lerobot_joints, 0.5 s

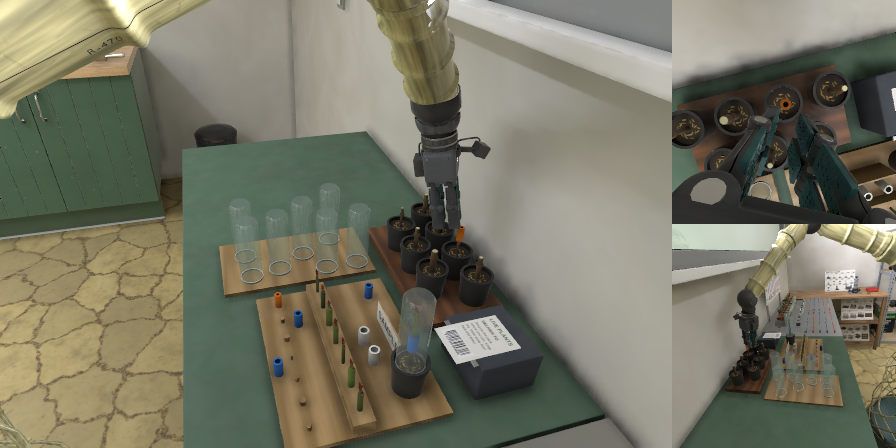R joints 122 31 18 81 -59 -48 -88, 871 -462 160, 9 -19 -98, -93 -38 -1, 22. Torso joints 719. Base. Camera 133 -760 644, 66 51 -55, 62 -79 1
{"j1.pos": 122.1, "j2.pos": 31.2, "j3.pos": 17.7, "j4.pos": 81.3, "j5.pos": -59.1, "j6.pos": -48.4, "j7.pos": -88.0, "grip.pos": 19, "t1.pos": 719.3, "forward.pos": 0.0, "left.pos": 0.0, "turn_left.pos": 0.0}

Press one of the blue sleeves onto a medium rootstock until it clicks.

{"j1.pos": 132.7, "j2.pos": 30.1, "j3.pos": 12.1, "j4.pos": 100.8, "j5.pos": -65.2, "j6.pos": -42.5, "j7.pos": -76.9, "grip.pos": 22, "t1.pos": 719.9, "forward.pos": 0.2, "left.pos": 0.0, "turn_left.pos": 0.0}
